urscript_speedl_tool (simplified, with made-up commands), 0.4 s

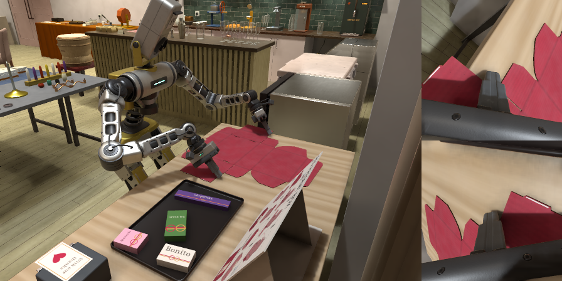R 33 648 1003, 59 76 -27, -79 62 2, 0. L 298 646 1387, 47 76 -45, -13 -45 -88, 0. Base. Camera 1445, 0 45 89, 100 0 0

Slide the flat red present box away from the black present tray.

right: speedl(in_tool([-0.032, 0.038, -0.036, 0.04, -0.12, -0.14]), a=5)
right: rq_move(255)
left: speedl(in_tool([-0.096, -0.064, -0.096, 0.08, 0.07, -0.14]), a=5)
left: rq_move(255)
set_base([0.000, 0.000, 0.000])
